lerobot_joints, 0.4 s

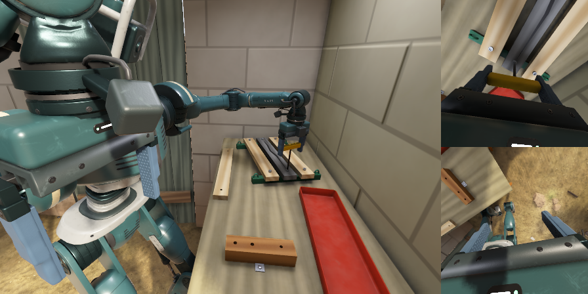R joints 126 61 -86 117 -56 112 -116, 320 -252 1161, 0 0 -100, 0 -100 0, 110. L joints 74 74 -66 93 -94 100 -24, 436 452 962, -2 1 -100, 66 75 0, 89. Torso joints 371. Base. Camera 496 -360 1322, -38 83 -41, 91 42 0
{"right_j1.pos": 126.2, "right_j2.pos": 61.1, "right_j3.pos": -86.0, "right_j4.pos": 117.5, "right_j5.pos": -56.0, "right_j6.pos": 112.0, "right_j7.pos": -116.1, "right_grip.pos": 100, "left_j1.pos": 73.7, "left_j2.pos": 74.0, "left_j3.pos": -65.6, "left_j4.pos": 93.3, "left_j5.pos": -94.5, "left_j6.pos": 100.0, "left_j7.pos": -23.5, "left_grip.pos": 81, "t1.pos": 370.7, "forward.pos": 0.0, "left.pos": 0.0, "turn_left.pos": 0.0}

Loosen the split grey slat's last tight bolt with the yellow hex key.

{"right_j1.pos": 126.2, "right_j2.pos": 61.1, "right_j3.pos": -86.0, "right_j4.pos": 117.5, "right_j5.pos": -56.0, "right_j6.pos": 112.0, "right_j7.pos": -116.1, "right_grip.pos": 100, "left_j1.pos": 71.9, "left_j2.pos": 73.9, "left_j3.pos": -63.3, "left_j4.pos": 92.7, "left_j5.pos": -94.1, "left_j6.pos": 100.3, "left_j7.pos": 30.7, "left_grip.pos": 72, "t1.pos": 370.7, "forward.pos": -0.3, "left.pos": 0.0, "turn_left.pos": 0.0}
